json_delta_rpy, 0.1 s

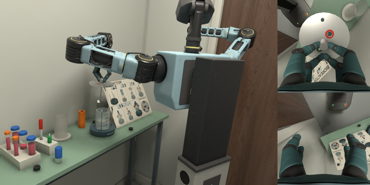R 367 -302 410, 0 0 -100, 0 100 0, 112, tips 19 -66 131, 19 66 131, -19 66 131, -19 -66 131. L 461 249 319, 0 1 -100, 59 81 1, 14, tips 18 15 129, 19 -15 130, -19 -4 131, -19 5 131. Base. Camera -627 680 546, 82 -51 -24, -51 -86 8

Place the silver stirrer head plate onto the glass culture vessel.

{"left": {"position": {"x": 0.6, "y": -2.5, "z": -8.1}, "grip": 0.00}}
